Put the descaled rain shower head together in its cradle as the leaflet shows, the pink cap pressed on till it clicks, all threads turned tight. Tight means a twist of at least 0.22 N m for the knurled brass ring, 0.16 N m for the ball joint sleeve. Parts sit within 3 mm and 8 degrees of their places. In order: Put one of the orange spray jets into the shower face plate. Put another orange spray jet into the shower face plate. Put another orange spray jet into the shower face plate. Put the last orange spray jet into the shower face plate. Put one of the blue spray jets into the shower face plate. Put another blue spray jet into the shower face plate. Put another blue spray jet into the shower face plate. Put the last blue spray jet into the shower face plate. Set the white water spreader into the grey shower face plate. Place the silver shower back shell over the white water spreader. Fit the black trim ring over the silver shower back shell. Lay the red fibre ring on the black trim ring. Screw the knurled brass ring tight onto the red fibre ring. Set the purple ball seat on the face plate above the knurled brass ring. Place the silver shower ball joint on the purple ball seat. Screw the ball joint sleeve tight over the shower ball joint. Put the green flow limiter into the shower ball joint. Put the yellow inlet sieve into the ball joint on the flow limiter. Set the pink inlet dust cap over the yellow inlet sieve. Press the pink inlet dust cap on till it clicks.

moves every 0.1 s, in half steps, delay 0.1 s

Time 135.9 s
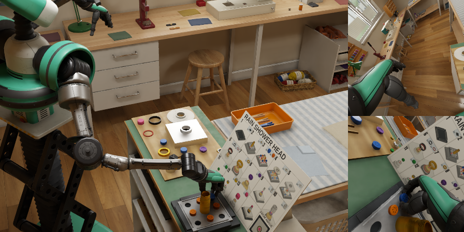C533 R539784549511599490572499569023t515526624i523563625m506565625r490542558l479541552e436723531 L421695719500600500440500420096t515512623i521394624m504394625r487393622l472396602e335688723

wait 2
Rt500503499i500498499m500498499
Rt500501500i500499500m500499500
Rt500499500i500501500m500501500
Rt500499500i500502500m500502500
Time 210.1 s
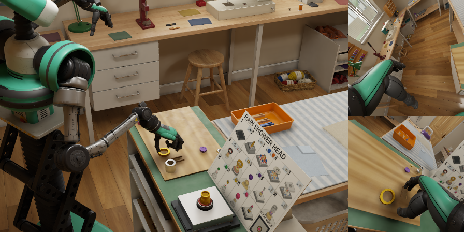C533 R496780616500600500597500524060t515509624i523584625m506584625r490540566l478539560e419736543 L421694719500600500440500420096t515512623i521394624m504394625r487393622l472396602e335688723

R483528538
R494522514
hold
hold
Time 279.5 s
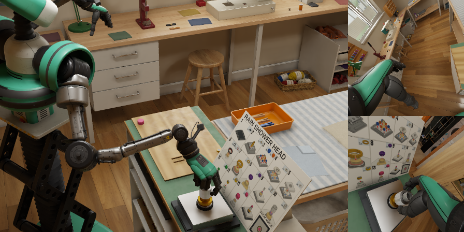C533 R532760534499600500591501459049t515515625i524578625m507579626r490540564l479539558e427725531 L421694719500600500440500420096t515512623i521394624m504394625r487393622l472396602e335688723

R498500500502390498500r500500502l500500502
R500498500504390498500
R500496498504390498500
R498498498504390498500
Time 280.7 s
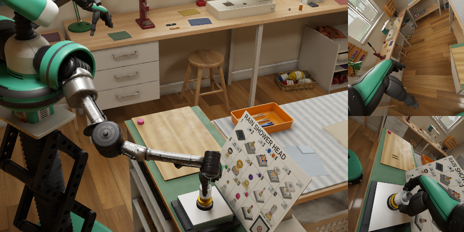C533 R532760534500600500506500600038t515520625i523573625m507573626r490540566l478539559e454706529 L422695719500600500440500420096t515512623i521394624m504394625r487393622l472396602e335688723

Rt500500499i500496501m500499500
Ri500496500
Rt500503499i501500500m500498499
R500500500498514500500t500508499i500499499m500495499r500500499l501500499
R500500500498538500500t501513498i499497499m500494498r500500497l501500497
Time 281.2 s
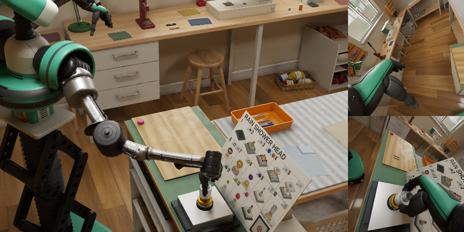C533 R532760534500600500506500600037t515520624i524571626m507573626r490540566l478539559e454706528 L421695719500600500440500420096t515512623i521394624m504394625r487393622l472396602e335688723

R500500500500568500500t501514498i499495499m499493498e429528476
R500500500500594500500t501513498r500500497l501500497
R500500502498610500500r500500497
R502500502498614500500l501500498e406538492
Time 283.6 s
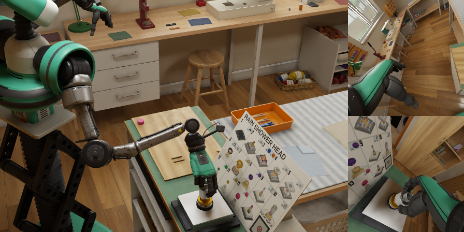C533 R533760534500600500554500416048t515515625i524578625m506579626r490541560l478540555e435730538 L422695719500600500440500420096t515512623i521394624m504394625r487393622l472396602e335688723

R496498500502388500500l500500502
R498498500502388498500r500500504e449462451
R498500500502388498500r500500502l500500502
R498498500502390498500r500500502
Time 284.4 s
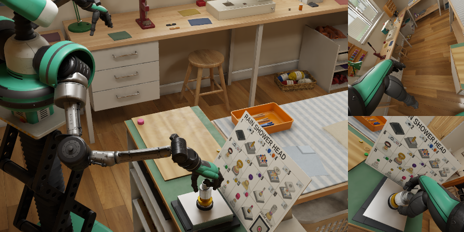C533 R532760534500600499587501550050t515514625i524579625m506579626r490540566l479540559e431715524 L421694719500600500440500420096t515512623i521394624m504394625r487393622l472396602e335688723

R500498500502390500500
R500498500502390500500
R500498500502406500500t500505500i500495500m500494499
R500498500502434500500
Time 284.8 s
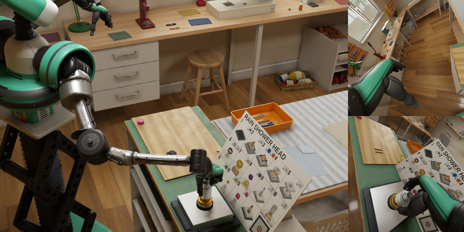C533 R532760534500600500528500596049t515515625i524578625m506579626r490540566l479540559e450708527 L421694719500600500440500420096t515512623i521394624m504394625r487393622l472396602e335688723

R500498498500464500500t500505500i500495500m500494500
R498498498500484500500t500505500i500495500m500495500
Ri500495500m500495500
Rt500499500i500495500m500500499
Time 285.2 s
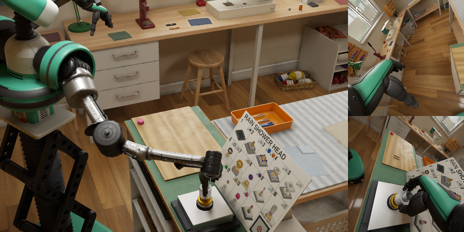C533 R532760534500600501505499600037t515520625i524572625m506572626r490540566l479540559e455706529 L421695719500600500440500420096t515512623i521394624m504394625r487393622l472396602e335688723

Rt500504499i500499500m500498499
R500500500498506500500t500509498i500498499m500496499r500501498l500500499
R500500500498526500500t501512498i499497499m500495499r500500497l500500497
R502502500500554500500t500509498r500500497
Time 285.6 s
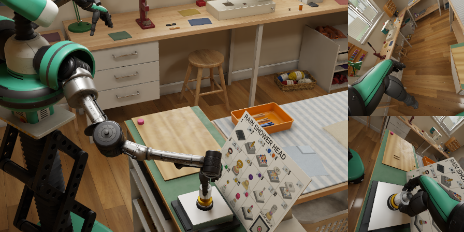C533 R532760534500600500511500599036t515521624i524571625m506572625r490540565l479540558e453707528 L421695719500600500440500420096t515512623i521394624m504394625r487393622l472396602e335688723

R502502500500584500500r500500497l500500498
R500502500498604500500t501509499m500495499r500500497l501500498e401536476
R500500500498612500500t501510498i500495499r500500497l501501498
R500500500500614500500t501511498m500494498r500500497l500501498
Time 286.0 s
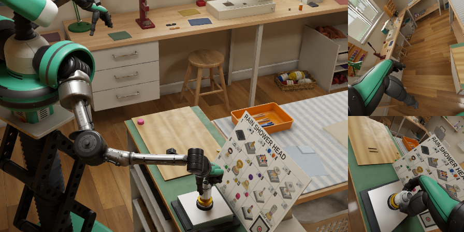C533 R532760534499600499570501572035t515521624i524571625m506572625r490540561l479540555e435714524 L421694719500600500440500420096t515512623i521394624m504394625r487393622l472396602e335687723

R502502502500614500500t501512498i499494499m500493498r500500497l500500498e430542510
R502502502498616500500t501511498l500500498e451552525
R502500502498616500500r500501498l500501498
R502500500498616500500l500501498
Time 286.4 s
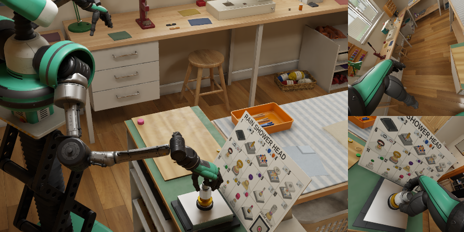C533 R532760534500600500600500501035t515521624i524571625m506572625r490540558l479541552e425722528 L421695719500600500440500420096t515512623i521394624m504394625r487393622l472396602e335688723

R502500500498616500500
R502500498498616500500t502512498r499501499
R502500498498616502500
R500500498498614502500
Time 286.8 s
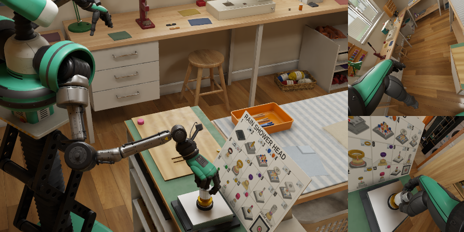C533 R533760534501600501571500429035t515521624i524570625m506572625r490541557l478541551e432730537 L421694719500600500440500420096t515512623i521394624m504394625r487393622l472396602e335688723

R500500498498598502500r500502499
R500498498498578502500t501509499i499496499m500495499r500501499
R500498500498546504500t500503500i500499500m500498500r500499500
Rt500499500i500501500m500501500
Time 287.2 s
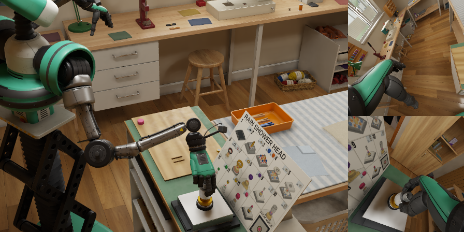C533 R533760534501600500523500403036t515521625i524571625m506572626r490542556l478541551e444732545 L422695719500600500440500420096t515512623i521394624m504394625r487393622l472396602e335688723

R498500500500502502500i500501500m500501500
R498500500500498500500t501498500i500502500m500502500
R498500500500492500500t500498500i500503500m500502500
R500500500500482500500t500495500i500506500m500505500r500500502l500499501e486494484
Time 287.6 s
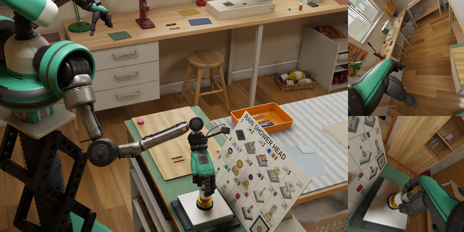C533 R533760534500600500524500403040t515518625i524573625m507574626r490541556l478541551e444732545 L421694719500600500440500420096t515512623i521394624m504394625r487393622l472396602e335688723

R500500500502448500500r500500504l501498503
R498500502502414500500r500499503l500498505
R496500500502394500500t500499500r500499506e423484446
R496498500502388500500i500501500l500500502
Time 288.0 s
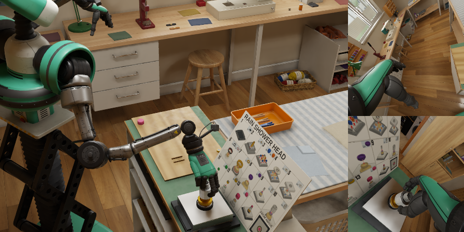C533 R533761534499600500568500426049t515514625i524578625m507579626r490540561l478539556e433730537 L421695719500600500440500420096t515512623i521394624m504394625r487393622l472396602e335688723

R498498500502388500500r500500504l501500502
R498498500502388498500
R498500500502388498500r500500502l500500502
R498500498504388498500l500500502
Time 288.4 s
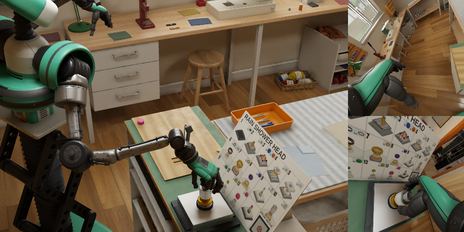C533 R532761534499600499600501495050t515514625i524579625m507579626r490540565l479539558e425723528 L421694719500600500440500420096t515512623i521394624m504394625r487393622l472396602e335688723

R498498498504388498500
R500496498504388498500
R500498500502388498500
R500498500502388498500
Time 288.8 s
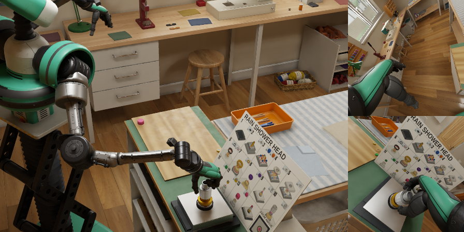C533 R532761534499600499575501566050t515514625i524579625m507579626r490540566l478539559e433716525 L421694719500600500440500420096t515512623i521394624m504394625r487393622l472396602e335688723

R500498500502388500500
R500498498502394500500t500503500i500497500m500496500
R500498498502418500500t500505500i500495500m500494500
R500498498502448500500t500505500i500495500m500494500
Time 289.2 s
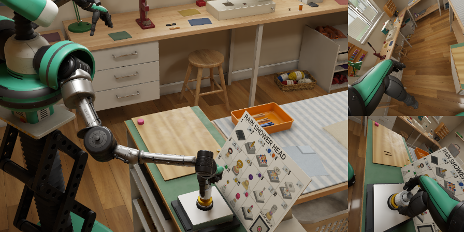C533 R532761534500600500515500599044t515517625i524576625m507575626r490540566l478539559e452708528 L421695719500600500440500420096t515512623i521394624m504394625r487393622l472396602e335688723

R500498500500476500500t500505500i500495500m500494500
Rt500505500i500495500m500494500
Rt500499500i500495500m500499499
Rt500499500i500494500
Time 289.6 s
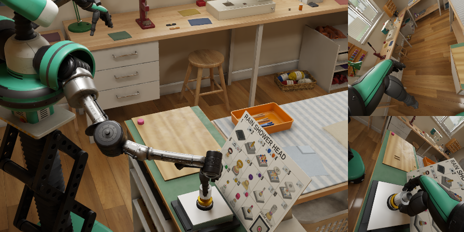C533 R532761534500600500505500600038t515518625i524570626m506572626r490540566l478539559e455706529 L421695719500600500440500420096t515512623i521394624m504394625r487393622l472396602e335688723

Rt500505499i500499499m500495498
R500500498500514500500t501510499i499497499m500493499r500501498l501500498
R500500498500540500500t501511498i499496499m500493499r500500497
R498502498500570500500t501509498r500500497l501500497e427532476
R498502498498594500500t501510498i499495499r500500497
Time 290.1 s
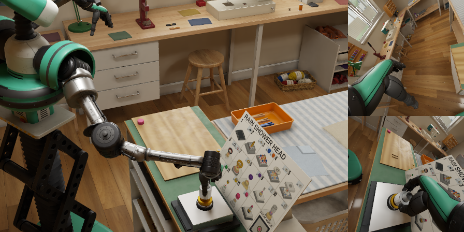C533 R532761534500600500522500598035t515520625i524570625m507571626r490540564l479539557e448710527 L421695719500600500440500420096t515512623i521394624m504394625r487393622l472396602e335688723

R498502498498610500500t501511498i499494499m499492498r500500497l501500498
R500502498498616500500t501512498m499491497r500500497l500501498
R500502500500618500500r500500497l500500498
R500502500500616500500t501511498r500500497l500500498e438544517
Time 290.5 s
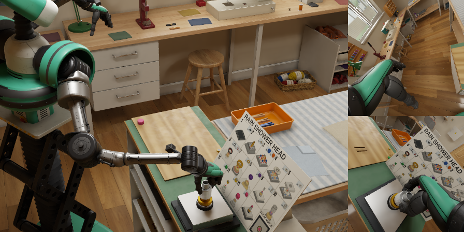C533 R532760534500600499582501557035t515521624i524570626m506571626r490540561l479540554e430716524 L421695719500600500440500420096t515512623i521394624m504394625r487393622l472396602e335688723

R500502500498616500500r500501497l500501498e463554533
R500500500498616500500
R500500500498618500500
R500500500498618502500r499501499l500501499
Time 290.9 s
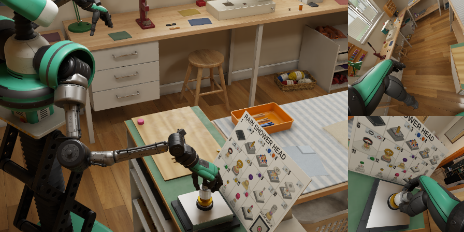C533 R532760534500600500598500481035t515521624i524570626m506571626r490541558l479540552e425726531 L421695719500600500440500420096t515512623i521394624m504394625r487393622l472396602e335688723

R500500500498618502500
R500500498498616502500
R500500500496608502500t500511498r500501499
R500500500496590502500
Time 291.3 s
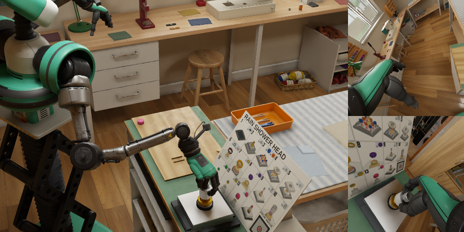C533 R533760534501600501555500416035t515521624i524570626m506571625r490541557l478541551e438732542 L421694719500600500440500420096t515512623i521394624m504394625r487393622l472396602e335688723

R500498500498562502500t500506499i500497499m500496499
R498498500500530502500t501500500i500501500m500499500r500499500
Rt501499500m500501500
Rt501499500i500502500m500501500
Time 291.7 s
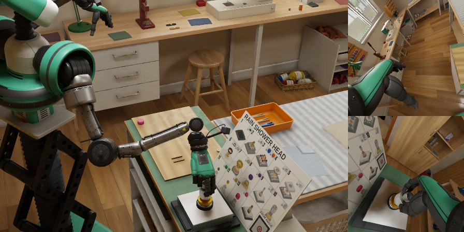C533 R533761533500600500521500402037t515519624i524571625m506572626r490541556l478541551e445733547 L422695719500600500440500420096t515512623i521394624m504394625r487393622l472396602e335688723

R500500500500496500500t500498500i500502500m500502500e498496492
R500500500500490500500t500497500i500503500m500503500
R500500502500466500500t500495500i499507500m500506500r500499502l500500502
R500500502500430500500t500497500r500499506l500499503
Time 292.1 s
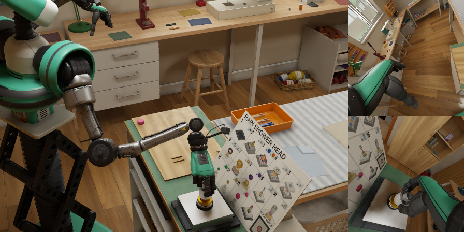C533 R533761534500600500526500403043t515517624i524574626m506575626r490541557l478541551e443732544 L421695719500600500440500420096t515512623i521394624m504394625r487393622l472396602e335688723

R498500500502400500500i500503500m500503499l501497504e425488448
R496498500502388500500l501498505
R496498500502388500500r500500502l500500503
R498498500502388498500r500500502l500501503e449462449
